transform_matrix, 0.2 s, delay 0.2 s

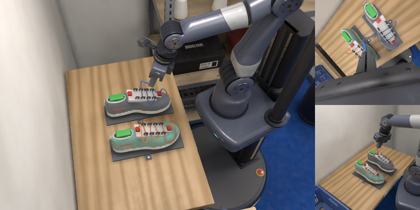R 364 -99 288, 29 -8 -95, -63 -76 -13, 2. Base. Camera 706 562 1239, -27 -49 -83, -88 48 0
matrix: 0.717 -0.634 0.290 0.364 -0.643 -0.762 -0.076 -0.099 0.269 -0.132 -0.954 0.288; gripper: 0.002
base: 0.000 0.000 0.000

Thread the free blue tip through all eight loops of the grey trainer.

matrix: 0.943 -0.170 0.285 0.361 -0.153 -0.985 -0.079 -0.113 0.294 0.031 -0.955 0.339; gripper: 0.000
